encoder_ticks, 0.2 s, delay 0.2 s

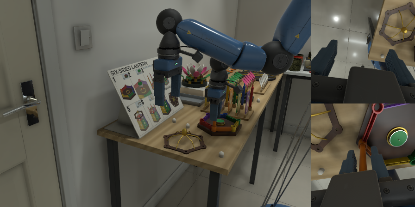R joints -47 22 63 0 -85 47, 411 135 84, 0 0 -100, 0 -100 0, 30. L joints 27 18 97 0 -114 -27, 481 417 235, 0 0 -100, 0 -100 0, 94. Torso joints 831. Base. Camera 126 1092 489, 48 -81 -34, -86 -51 0
1518,2298,2763,2049,1083,2579,30,2351,2249,3147,2048,747,1745,94,831,0,0,2048

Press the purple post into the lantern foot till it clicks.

1521,2284,2948,2049,909,2576,30,2351,2250,3146,2048,748,1745,94,832,0,0,2048
